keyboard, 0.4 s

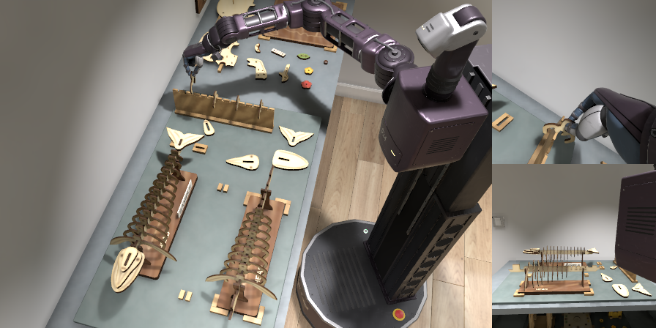R -170 1071 1124, -14 98 -14, -95 -9 29, 0, tips 12 33 104, 14 45 105, 6 37 57, -8 34 52, -17 33 47. Base. Camera 1289, 0 81 58, 100 0 0

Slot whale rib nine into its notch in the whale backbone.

> d44 r14 s65 q15 middle 0 0 -3 ring 0 0 -2 little -1 0 -3
